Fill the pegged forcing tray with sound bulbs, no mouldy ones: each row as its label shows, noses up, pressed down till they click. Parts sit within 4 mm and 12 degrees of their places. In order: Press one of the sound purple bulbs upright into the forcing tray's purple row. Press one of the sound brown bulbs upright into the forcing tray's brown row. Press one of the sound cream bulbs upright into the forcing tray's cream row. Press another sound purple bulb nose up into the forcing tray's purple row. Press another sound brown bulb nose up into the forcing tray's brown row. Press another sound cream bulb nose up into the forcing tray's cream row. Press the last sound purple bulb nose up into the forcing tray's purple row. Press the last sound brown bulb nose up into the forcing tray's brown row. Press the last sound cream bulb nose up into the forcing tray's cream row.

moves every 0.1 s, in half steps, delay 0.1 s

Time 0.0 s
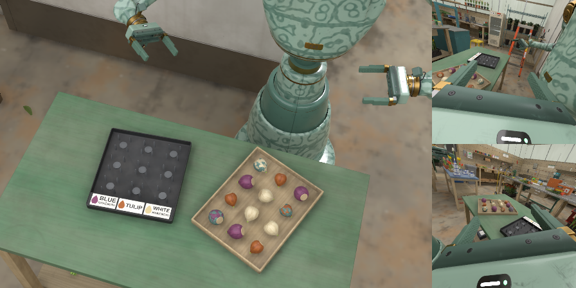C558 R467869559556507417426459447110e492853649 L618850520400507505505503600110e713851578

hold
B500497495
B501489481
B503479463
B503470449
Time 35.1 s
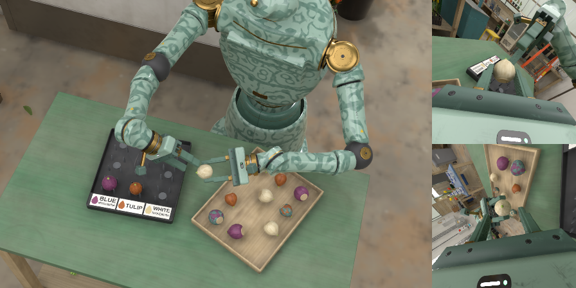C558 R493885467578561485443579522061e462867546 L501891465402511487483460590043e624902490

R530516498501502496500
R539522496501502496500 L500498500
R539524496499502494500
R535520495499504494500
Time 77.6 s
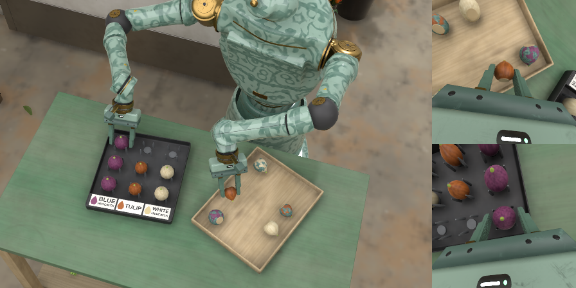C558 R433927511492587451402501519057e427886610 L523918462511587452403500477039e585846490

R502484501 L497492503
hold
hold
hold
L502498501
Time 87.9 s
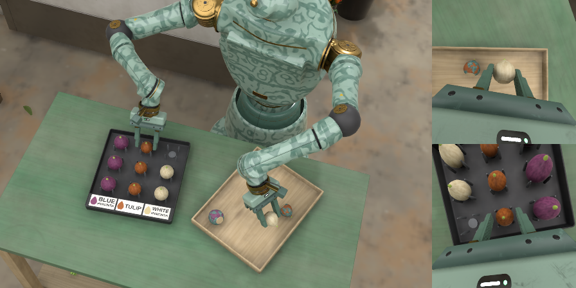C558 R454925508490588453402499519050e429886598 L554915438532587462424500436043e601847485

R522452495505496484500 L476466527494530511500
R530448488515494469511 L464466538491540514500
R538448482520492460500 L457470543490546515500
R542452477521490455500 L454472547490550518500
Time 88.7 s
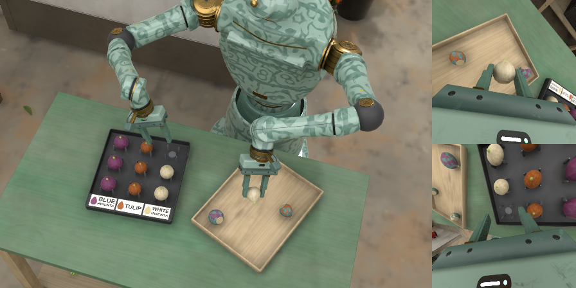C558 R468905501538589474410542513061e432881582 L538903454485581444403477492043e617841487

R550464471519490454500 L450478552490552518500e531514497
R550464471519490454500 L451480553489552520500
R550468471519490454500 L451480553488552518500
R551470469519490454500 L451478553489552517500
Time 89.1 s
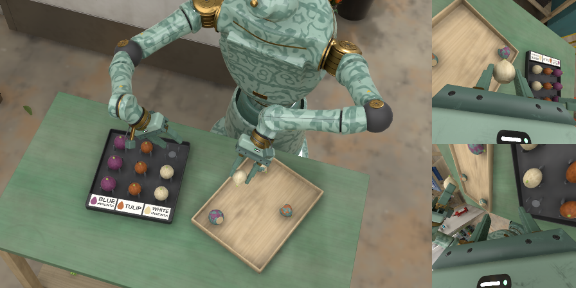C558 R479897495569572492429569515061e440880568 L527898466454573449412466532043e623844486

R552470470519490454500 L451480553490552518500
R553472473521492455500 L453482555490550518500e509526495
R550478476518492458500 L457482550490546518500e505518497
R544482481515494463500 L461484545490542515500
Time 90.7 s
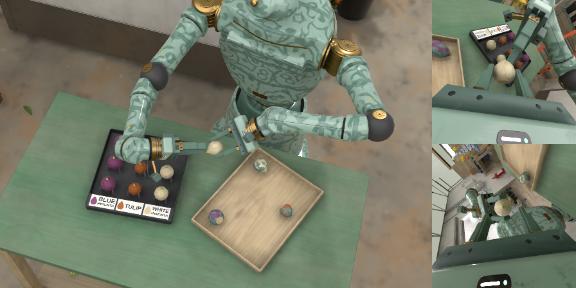C558 R502889486597520515476592531061e461883549 L509890486416552484459459581043e625852485

R542504508502504494500
R536504506504504495500
R526502506503504497500
R517502504500502497460
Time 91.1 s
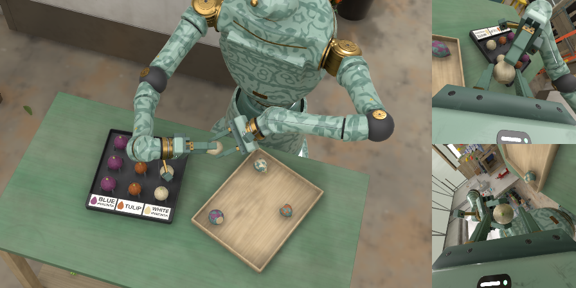C558 R510890487598516513481592534061e460891552 L509890486416552484458459581043e625852485

R509500502498500499460
R504500501500500500460
R503500503500500500490
R502500501500500500490 L499498502497500500531
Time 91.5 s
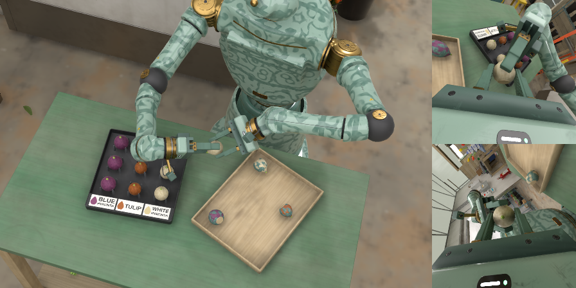C558 R512890487598515511482592534043e460894553 L509891486417553484458459581043e626852485

R502500501500500500490
L499498502500500500500
L502498501
R497500500
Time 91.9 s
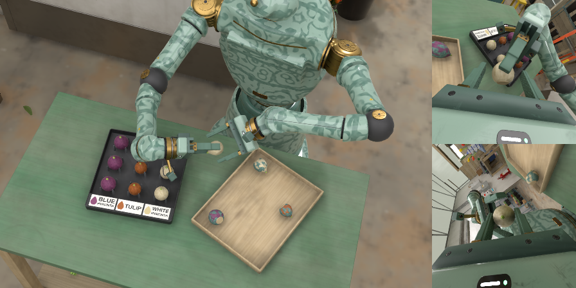C558 R513891487598515511482592534043e460894553 L509890486417553483459460582074e625852485

R483502499498500506500 L506496502
R467504496496502515500 L512492502
R458510502489506530500 L521488499500498497500
R453516511482508545500 L531486497499496492500
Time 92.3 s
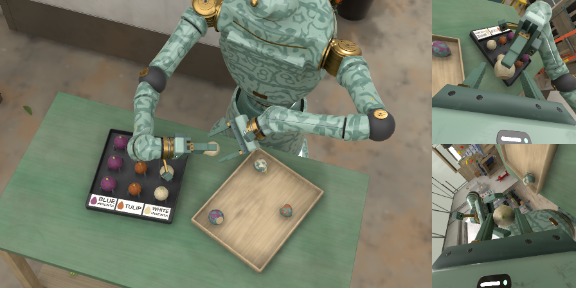C558 R509891487597520511478592533043e459891553 L510890486417553483458460582074e627851485

R452518518478508552500 L537486489498494483500e519456515
R451520522478510552500 L541486482495492478488
R451524525478510552500 L546488473495490475500
R453524526480508553500 L548490467497490472500
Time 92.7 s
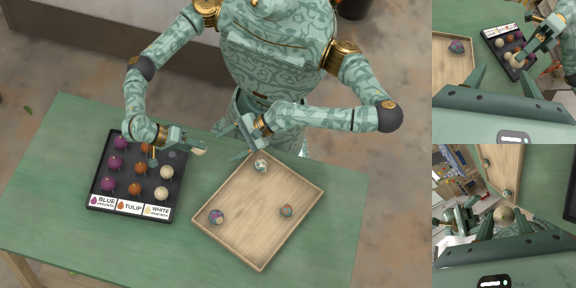C558 R498896489584554498447582522043e448886560 L518887483424561479451466580062e631844488

R454526527480508553500 L547492461497490472500
R456526529480510553500e465490546 L544496456496490471500
R459528528478510552500 L539498455494490472500e496466515
R460530530478508552500 L538500456496490473500
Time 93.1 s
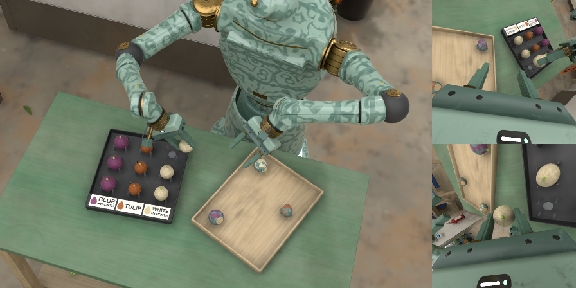C558 R488902495555582481420557516043e439882571 L528885475440575472439480577062e633837491

R462532528479508555500 L534500461496490476500
R466536526480508553500 L528500466496492479500
R471538523482508550500 L524500471497492482500
R478538518483508543500 L520502475497494485500
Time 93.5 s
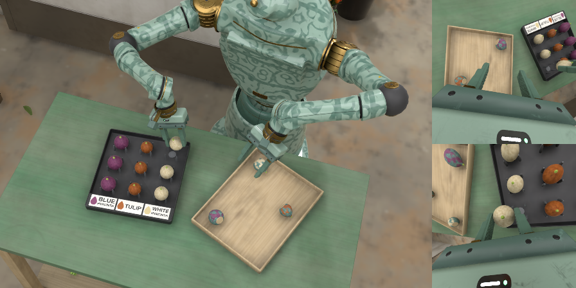C558 R479909501517592464404523515043e433880580 L535886466456583467432493573062e631831494

R486534511488506531500 L515500481498496490500
R492530506493504518500 L510500488499498494500
R496518505497502507500 L505500494500498497500
hold
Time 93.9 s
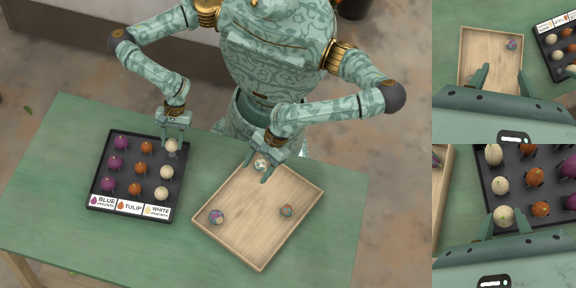C558 R476917503492589455402501519043e432880582 L539886462464586465429499571062e629830494

hold
hold
hold
hold
R502512501500500503500
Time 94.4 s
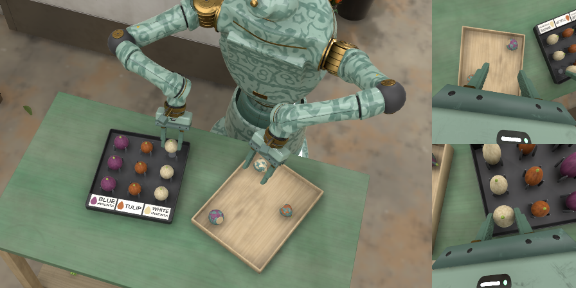C558 R475918504492588454402500519043e432881582 L539886462465587464429500570062e629830494

R500524503501498506500
R500530503
R500532503499500502500
R500530503
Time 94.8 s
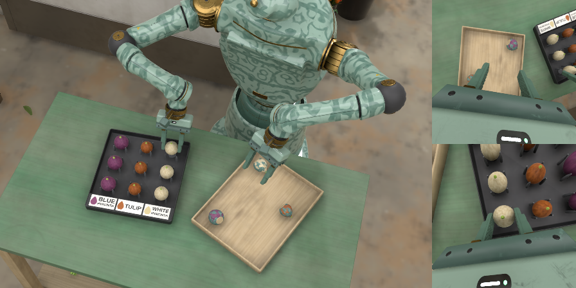C558 R475923504490588454402498518043e433883582 L539886462465587465429500570062e629830494

R502526501
R502524501
R499524502
R499534502
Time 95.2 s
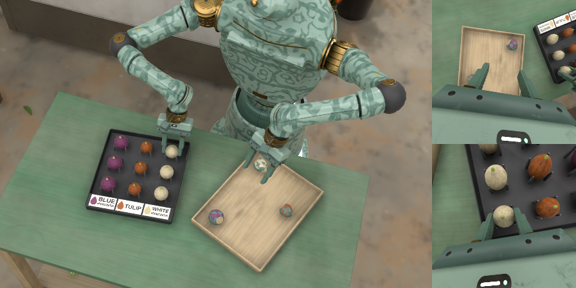C558 R476927504489587453402498518043e433886583 L539886462464586464429500570062e629830494

R499540502
R500540500
hold
hold
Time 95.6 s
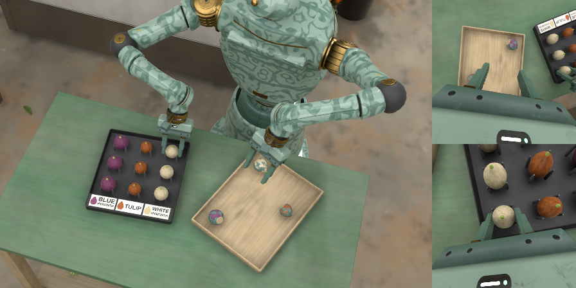C558 R475929504488587452402497519044e433887584 L539886462464586464429500570062e629830494

R500526503
R500516503
R500504503507500498500
R500496500
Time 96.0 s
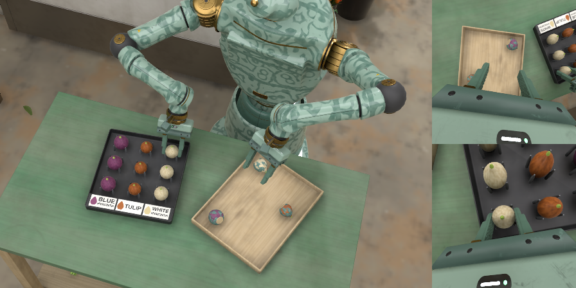C558 R476929504488588453402497519043e433887583 L539886462465587465429500570062e629830494

R500488500503500500511
R500484500
R502486501
R502482501
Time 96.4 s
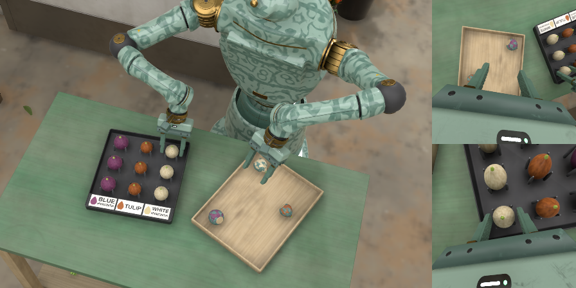C558 R475927504488588454402497519054e433885583 L539886462465586464429500570062e629830494

R500476500
R500484500
hold
R502498501
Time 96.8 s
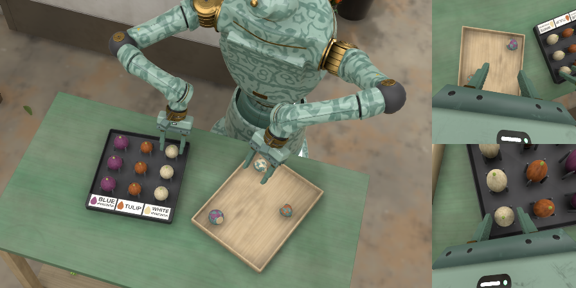C558 R475924504489588454402497519054e433883582 L539886462465586464429500570062e629830494

hold
R502496501498500499516
R499484502
R499468504
R501442511
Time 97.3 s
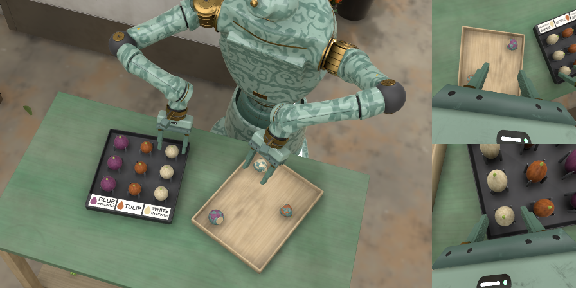C558 R475922504489588454402498519070e433883583 L539886462465587464429500570062e629830494

R502422520
R503412531
R504412542
R505424548
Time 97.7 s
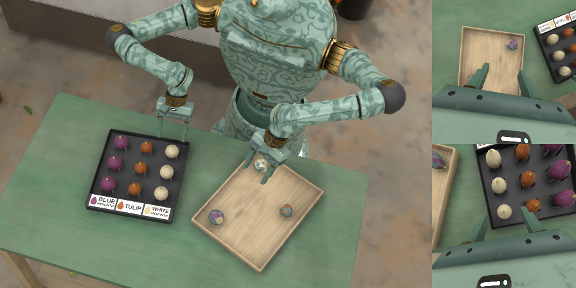C558 R476904509489588453402498518070e431871585 L539886462465587465429500570062e629830494

R505438548503500500500
R502456538
R501474527
R501488514
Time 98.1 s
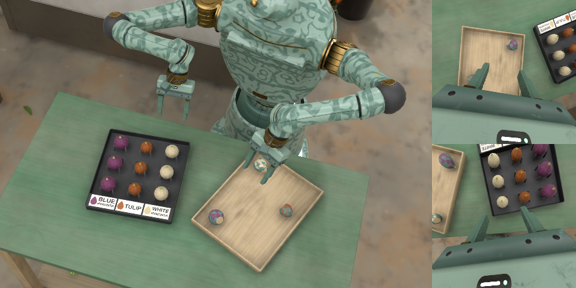C558 R476893518489588454402497518070e429866588 L539886462465586465429500570062e629830494

hold
R502498501
hold
hold
